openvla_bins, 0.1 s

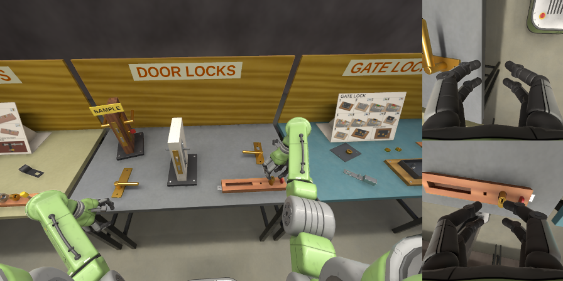R 284 152 753, -13 77 63, 97 -3 24, 36, tips 18 -26 147, 18 26 147, -18 26 146, -18 -26 147. L -437 314 682, 12 51 85, 8 85 -52, 42, tips 18 29 147, 18 -29 147, -18 -29 147, -18 29 147. Base. Head -3 45. Camera 760, 0 -71 -71

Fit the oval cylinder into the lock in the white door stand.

131 132 128 121 138 127 74 128 128 128 128 128 128 128 128 128 128 128 128 128 128 128 128 128 128 86 128 128 128 128 128 128 128 128 128 128 128 128 128 128 128 128 128
